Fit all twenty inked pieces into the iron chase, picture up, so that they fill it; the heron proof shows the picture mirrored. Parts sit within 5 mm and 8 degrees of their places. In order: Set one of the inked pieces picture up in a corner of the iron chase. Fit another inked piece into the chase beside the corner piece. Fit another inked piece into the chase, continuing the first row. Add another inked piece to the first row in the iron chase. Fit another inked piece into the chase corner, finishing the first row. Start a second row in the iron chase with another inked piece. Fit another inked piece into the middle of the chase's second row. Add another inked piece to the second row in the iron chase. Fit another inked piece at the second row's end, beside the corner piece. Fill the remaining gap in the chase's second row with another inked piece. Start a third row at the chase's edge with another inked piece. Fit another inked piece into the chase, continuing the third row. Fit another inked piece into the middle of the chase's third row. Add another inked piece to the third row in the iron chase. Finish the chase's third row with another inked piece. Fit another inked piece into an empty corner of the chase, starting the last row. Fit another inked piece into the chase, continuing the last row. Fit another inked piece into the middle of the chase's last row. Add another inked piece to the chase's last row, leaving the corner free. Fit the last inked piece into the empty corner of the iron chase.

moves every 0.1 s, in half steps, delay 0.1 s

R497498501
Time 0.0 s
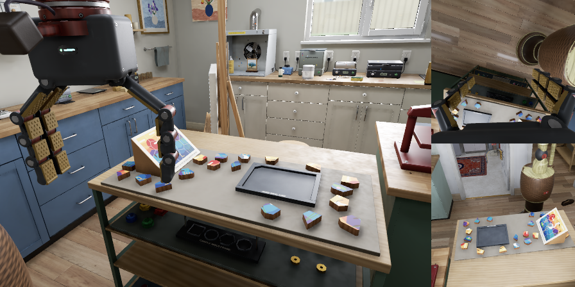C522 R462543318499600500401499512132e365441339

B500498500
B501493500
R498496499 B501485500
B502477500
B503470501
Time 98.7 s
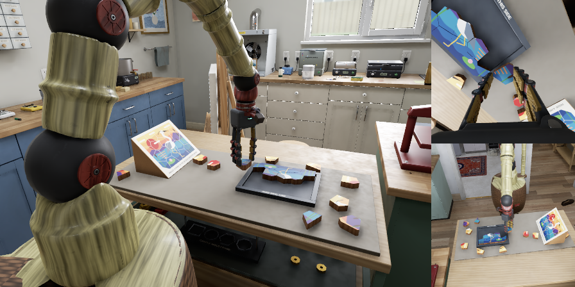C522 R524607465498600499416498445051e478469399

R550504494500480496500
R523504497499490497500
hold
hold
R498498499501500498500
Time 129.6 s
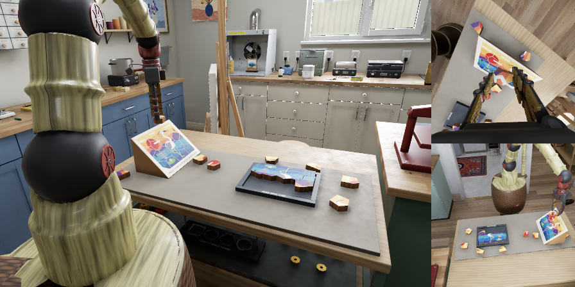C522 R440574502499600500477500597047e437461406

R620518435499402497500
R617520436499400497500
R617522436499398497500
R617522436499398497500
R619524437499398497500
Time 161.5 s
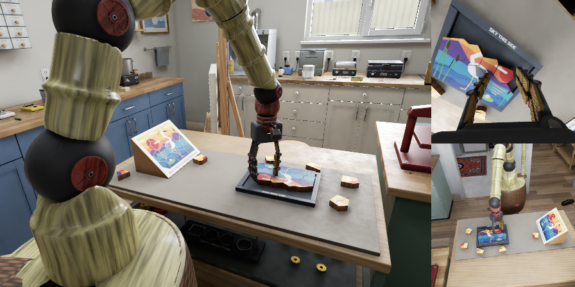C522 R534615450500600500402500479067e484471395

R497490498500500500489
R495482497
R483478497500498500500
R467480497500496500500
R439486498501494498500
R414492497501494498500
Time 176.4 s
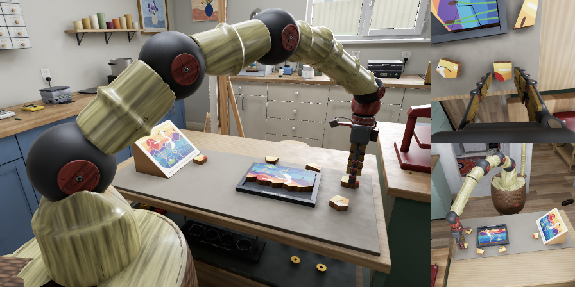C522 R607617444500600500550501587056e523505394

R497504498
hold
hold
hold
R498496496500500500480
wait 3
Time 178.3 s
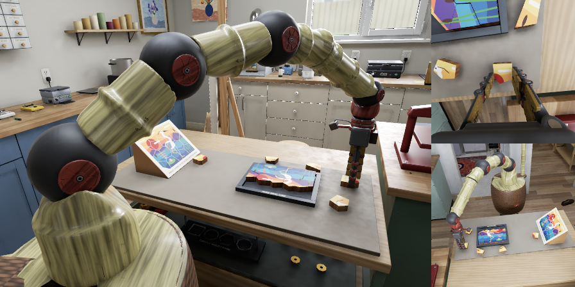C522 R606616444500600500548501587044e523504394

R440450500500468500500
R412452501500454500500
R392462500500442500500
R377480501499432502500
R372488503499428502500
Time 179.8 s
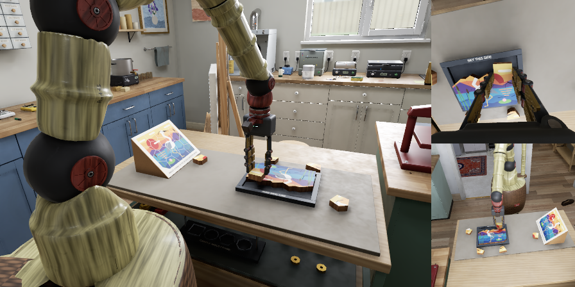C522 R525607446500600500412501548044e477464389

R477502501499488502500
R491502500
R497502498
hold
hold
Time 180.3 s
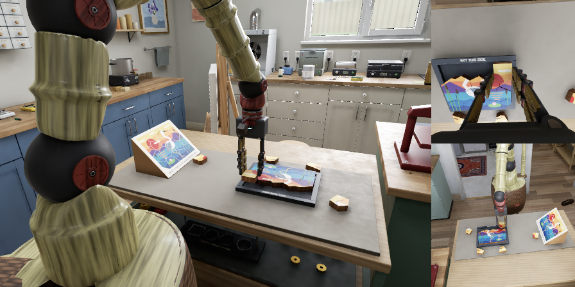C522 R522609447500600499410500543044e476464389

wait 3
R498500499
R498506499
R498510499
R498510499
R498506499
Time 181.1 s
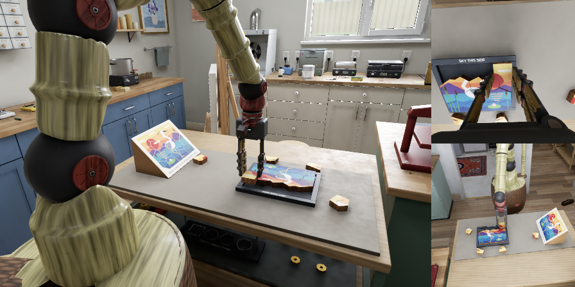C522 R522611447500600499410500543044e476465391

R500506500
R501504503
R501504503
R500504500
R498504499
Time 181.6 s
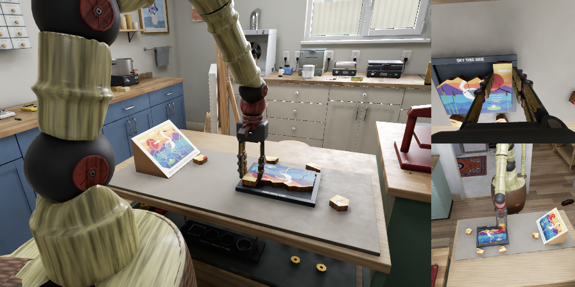C522 R523613448500600499410500543044e477466392

R498504496
R497502498
R497502498
R498498499
hold
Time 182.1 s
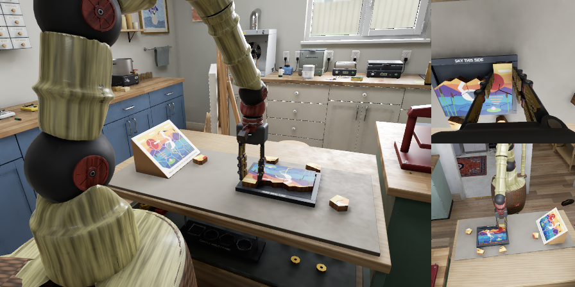C522 R523614447500600499410500543044e478467392

hold
hold
R498496499500498500515
hold
hold
hold
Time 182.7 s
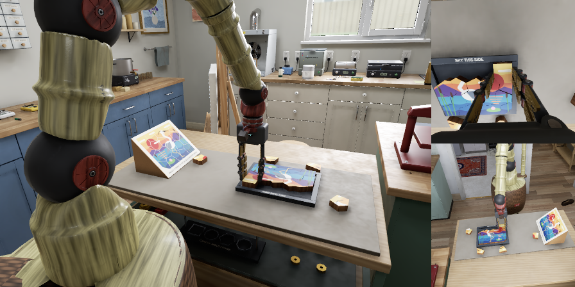C522 R523614448499600499409500542044e478467392

hold
hold
hold
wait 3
R497490498
R496484500501504498500
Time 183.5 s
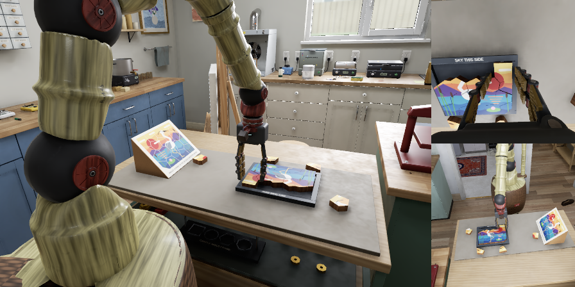C522 R523614448499600499409500542060e478467392

R489480507501512498500
R481482517500522500500
R466486536500540500500
R452492551500558500500
R436496565500574500500
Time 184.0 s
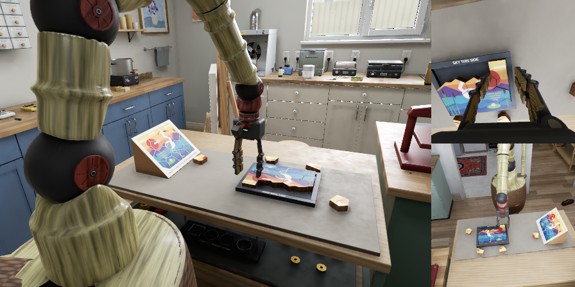C522 R520611451500600500417500556060e475466393

R430496575502584501500
R425496579502590501500
R424496581502592501500
R424496581502592501500
R426496582502592501500
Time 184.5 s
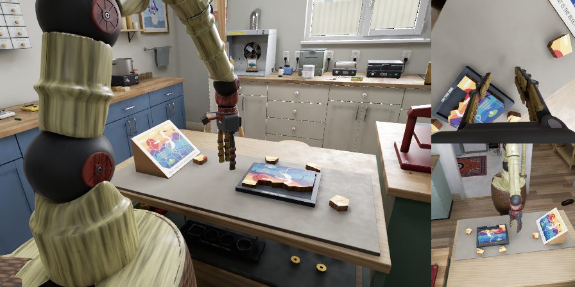C522 R503611470500600499474501597060e468468403

R426496577502592501500
R428496578502590501500
R434498571502582501500
R443502560502572501500
R459502543502552501500
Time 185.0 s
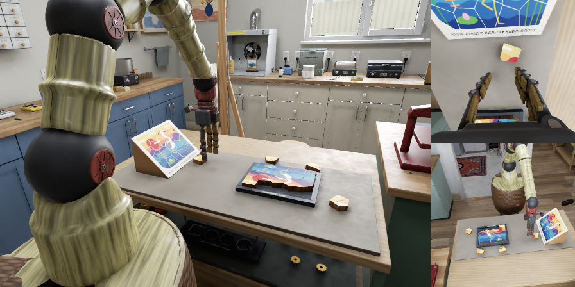C522 R483611492500600498555501584060e458475415

R475502527503534499500
R487504511502516501500
R496504502502506501500
R500502500502502501500
hold
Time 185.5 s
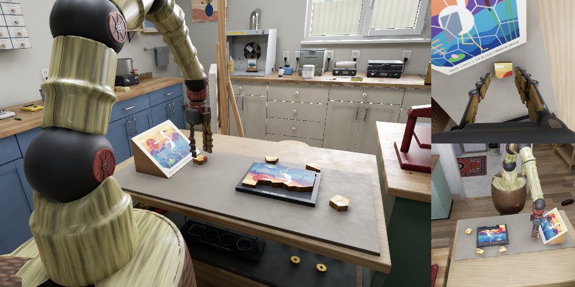C522 R478613497500600499571500570060e457477418

hold
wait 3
R502496497
hold
R502496497
hold
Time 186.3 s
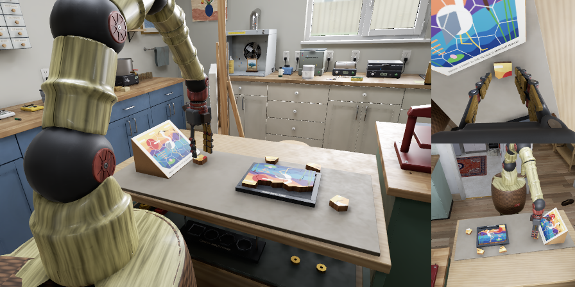C522 R478613497500600499572500570060e457477418

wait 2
R501506498
R501514498
R501520498
R501516498
R499510497
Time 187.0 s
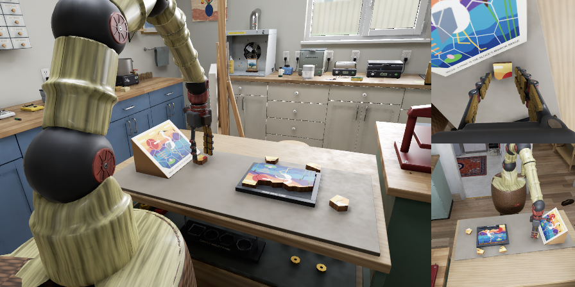C522 R479616497500600499572501570060e457479419

R499502497
R499498497
hold
R501498498500500500478
hold
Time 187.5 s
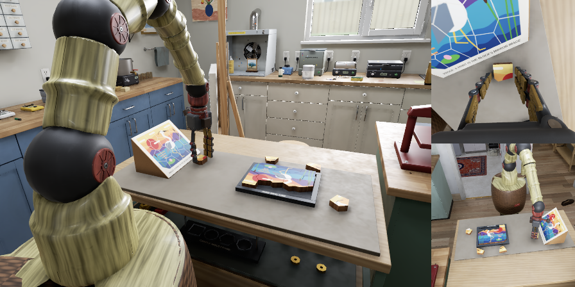C522 R479618497500600499572500570060e458479420

hold
hold
hold
hold
hold
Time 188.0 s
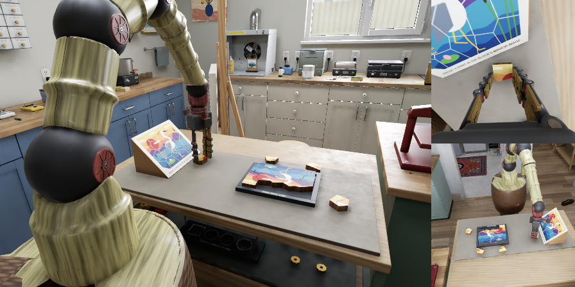C522 R479618497500600499572500570047e458479420

hold
hold
hold
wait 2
R503484495500496500500
R509472489500490500500
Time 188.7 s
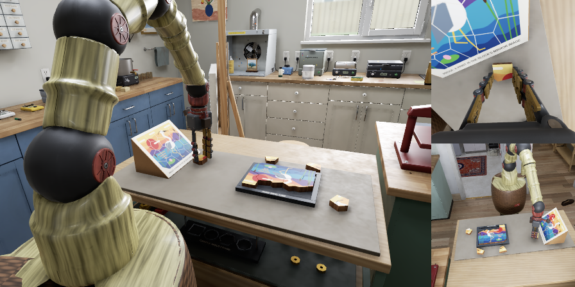C522 R479618497500600499572500570046e458479420

R525456473500474500500
R541452452500458500500
R564454428500436500500
R583464411500420500500
R595480402498408499500
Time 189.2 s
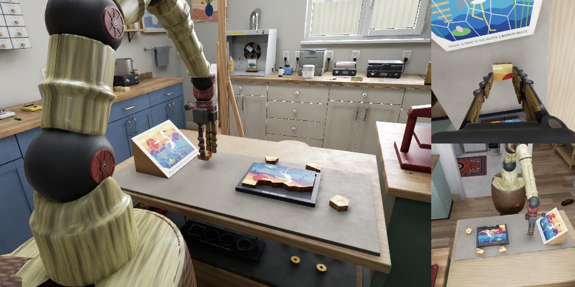C522 R489608487500600500542500591046e462470408

R598492397498402499500
R598498397497398498500
R598498397498398499500
R598498397498400499500
R594498395498402499500
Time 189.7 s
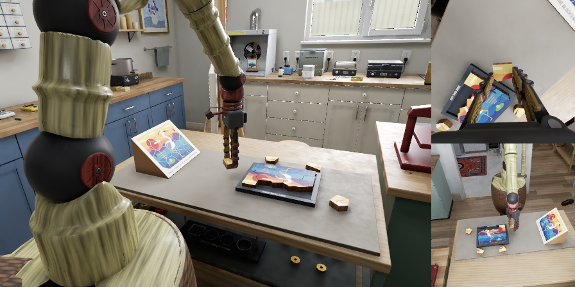C522 R513607461499600500460499591046e473465395

R586498406499410497500
R573500420498422496500
R553502443498442496500
R534504464499462497500
R514504483498480499500
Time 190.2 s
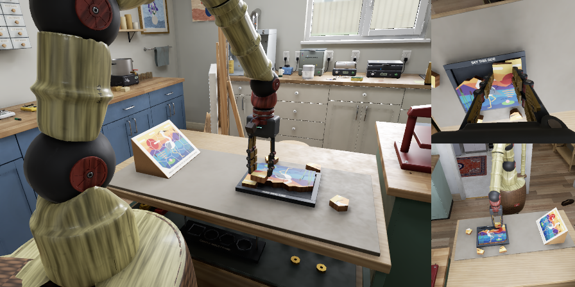C522 R532607442499600500412499548046e480464387

R504502493
hold
R498498499501500498500
hold
hold
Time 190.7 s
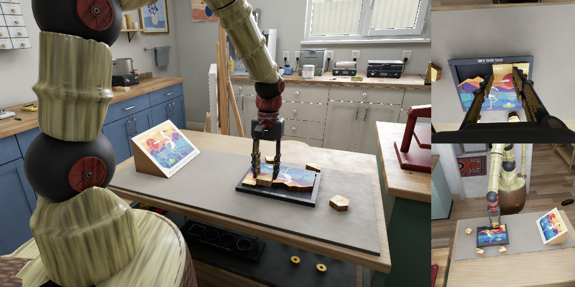C522 R534609440500600499409500543046e481465387

hold
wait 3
R496496500
hold
hold
hold
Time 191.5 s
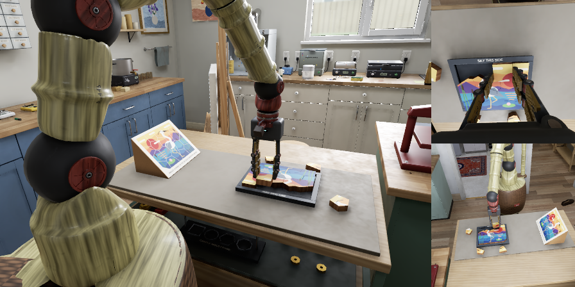C522 R533609441500600499410500543046e481465387

hold
R497502498
R497506498
R497510498
R498508499
R500508500
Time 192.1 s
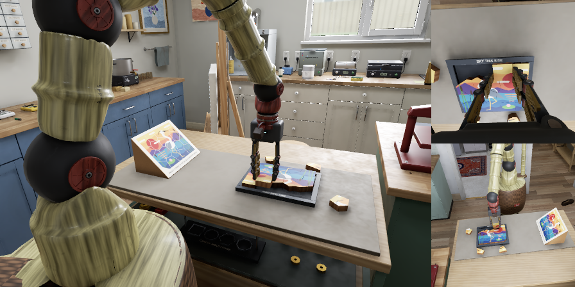C522 R533611440500600499410500543046e481466388

R500506504
R499506506
R499504506
R498504503
R497502501
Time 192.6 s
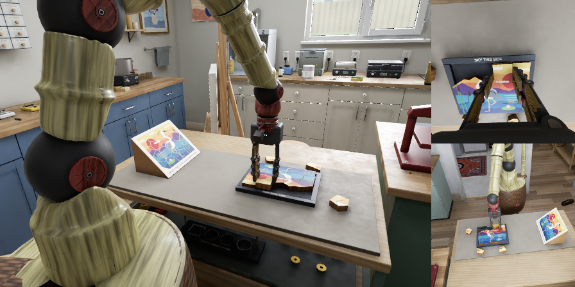C522 R533613442500600499410500543046e483467389

R497504498
R498504496
hold
R498498499
hold
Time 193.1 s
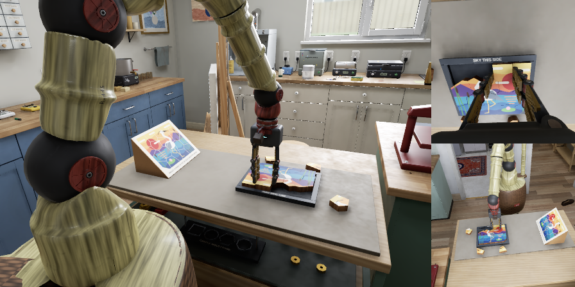C522 R533614442500600500410500543046e483468390

hold
R499496497500500500515
hold
hold
R497498498
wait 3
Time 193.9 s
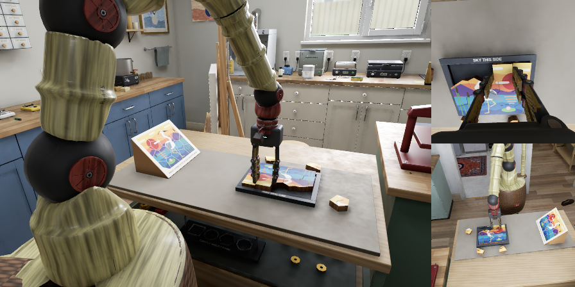C522 R533615442500600499410500543047e483468390

hold
hold
R498496499
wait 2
R499490497
R502482497
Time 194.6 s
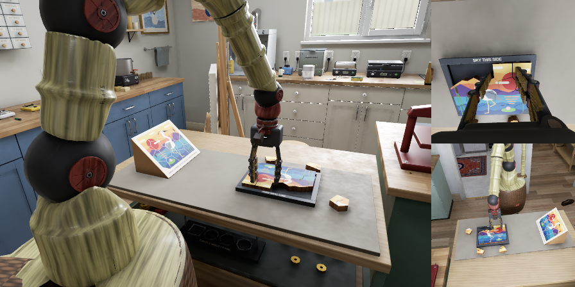C522 R533615442500600499410500543062e483468390

R512478491500504500500
R527480481500508500500
R555488469500516500500
R579494455500522500500
R603496441500528500500
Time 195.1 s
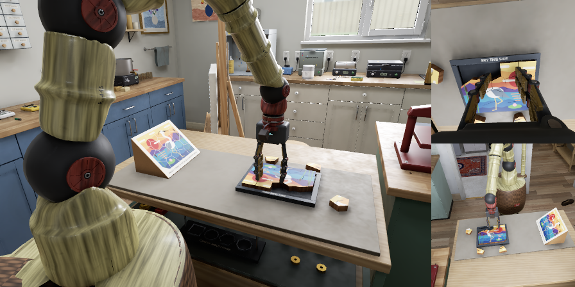C522 R539611439500600499412500548062e485467387

R616496435501530498500
R622496431501532498500
R620496430498532499500
R612496437498530499500
R595500446499526497500
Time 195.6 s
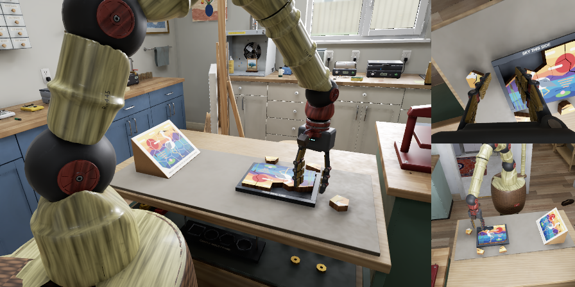C522 R568611423499600500427499569062e500473381

R568504461499520497500
R543504474499512497500
R519504488
R505502496
R498500499
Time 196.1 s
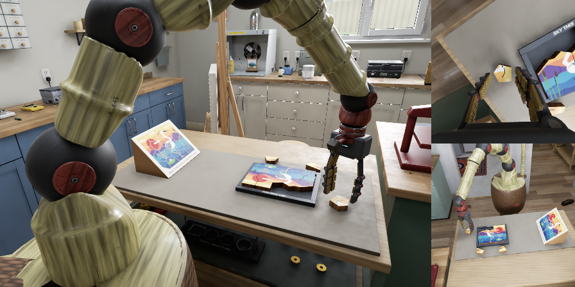C522 R584613414499600500438500579062e509479377

hold
hold
R497506498
R497514498
R497518498
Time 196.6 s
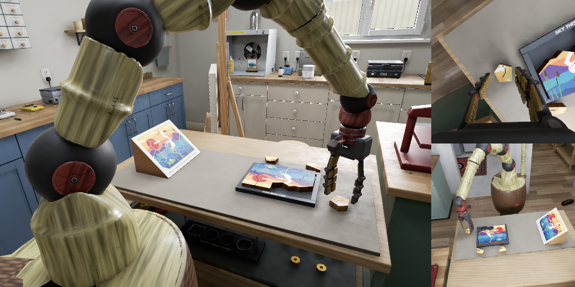C522 R584614414499600500438500579062e510480378

R498514499
R498510499
hold
hold
R497498498500502500479
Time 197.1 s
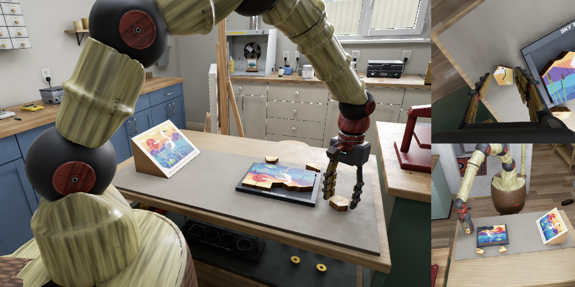C522 R584618415500600500438500579062e511481378

hold
R498498499500500500500
hold
hold
hold
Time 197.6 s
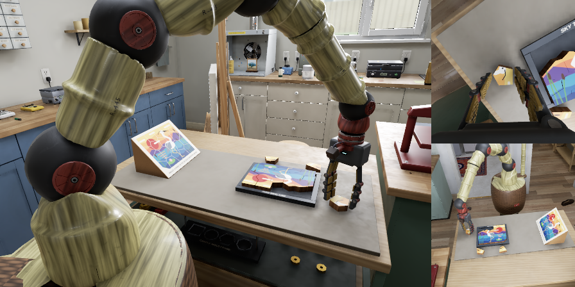C522 R584618415499600500439500579051e511482379

hold
R498496496
hold
hold
hold
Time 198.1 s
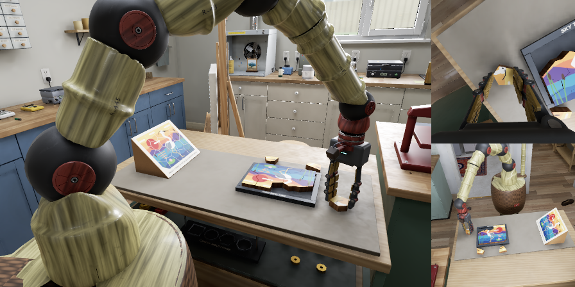C522 R584618414499600500439500579048e511482378

R498496499500500500490
hold
hold
hold
R497496498
hold
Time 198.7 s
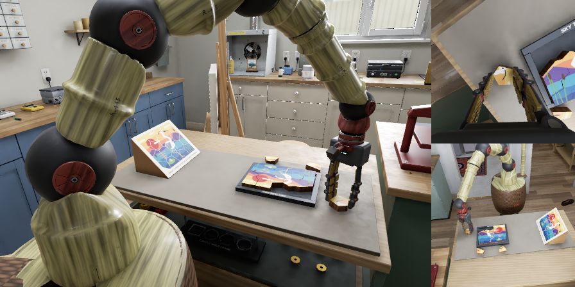C522 R584618414499600499439500579048e511482378

hold
R496484500500496500500
R492472502500492500500
R483456506501478498500
R471450511500462500500
R458452517500442500500
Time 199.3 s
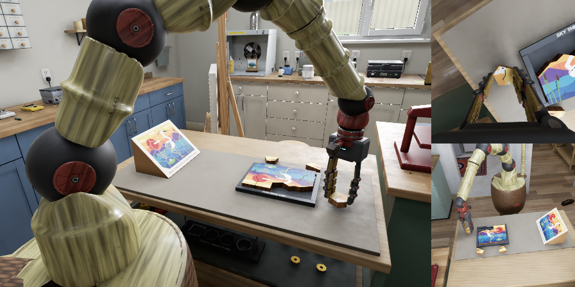C522 R582613415500600500431500572048e507477378

R448464523500428500500
R441480526500418500500
R438492527499412502500
R438496529499410502500
R438496529502410501500
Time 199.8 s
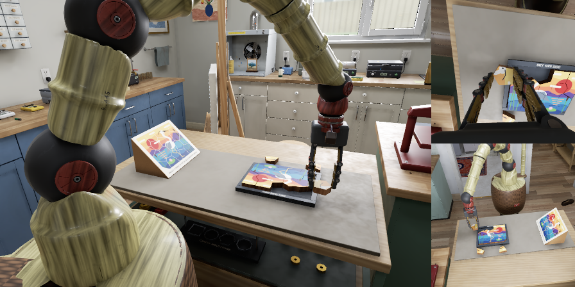C522 R570607421500600499402500521048e500472379

R436496528502410501500
R436496528500410500500
R438496529500412500500
R438496527500414500500
R445498524502420501500
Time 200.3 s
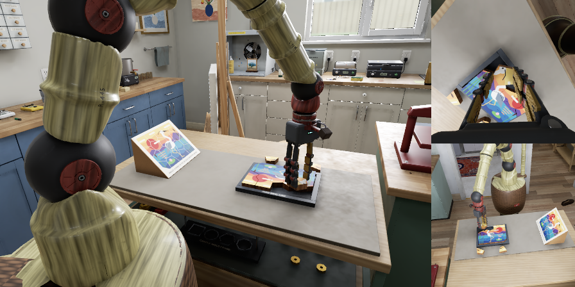C522 R554607430500600499420500440048e490467383

R451500521502430501500
R464502514499450502500
R474504508499468502500
R488502505500484500500
R493502501
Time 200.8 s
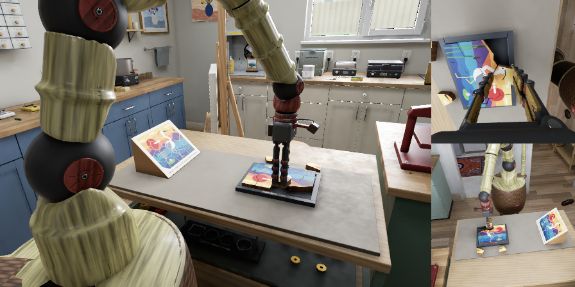C522 R544608434499600499456499410048e486466384

hold
R499496497502500501500
hold
R499496497
hold
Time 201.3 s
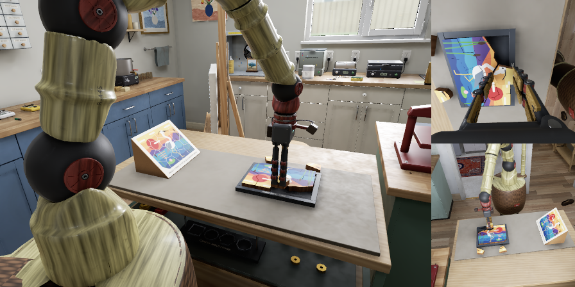C522 R544609434499600500457500410048e487466384

hold
hold
R498498499
R498504499
R498508499
R498510499
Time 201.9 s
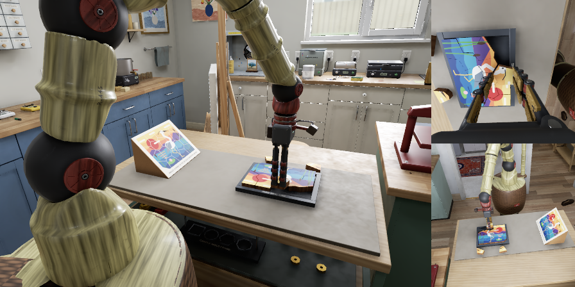C522 R544610434499600500457499410048e487467385

R497508501
R496508502
R496506502
R498504503
R498504503
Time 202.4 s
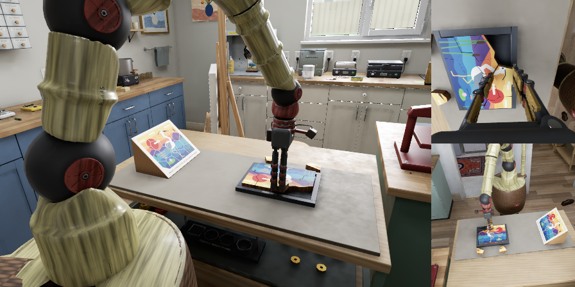C522 R544613435499600500457499410048e488469386

R496504502
R497504501
R498502499
R499502497
hold
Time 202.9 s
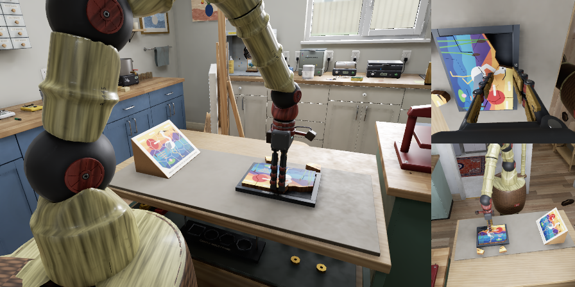C522 R544614436499600500457499410048e489469387

hold
R497496498
hold
hold
R498496499498500499515
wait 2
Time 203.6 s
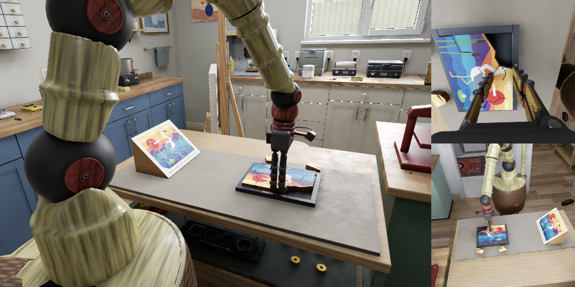C522 R544615436499600499457499410048e489470387

hold
hold
hold
hold
hold
